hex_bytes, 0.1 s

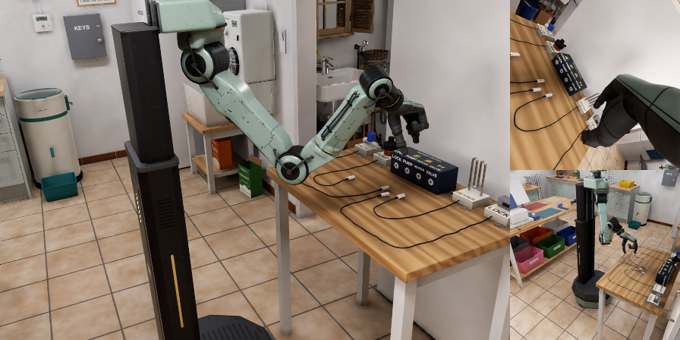R 433 485 1295, 30 95 -7, 64 -15 76, 38, tips 20 14 149, 19 90 150, 8 53 90, -13 48 80. Base. Camera 753, -2 39 92, 100 5 0

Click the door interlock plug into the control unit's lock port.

8A18618517AD79F750C958008218008017D6801800800800800800800800800800
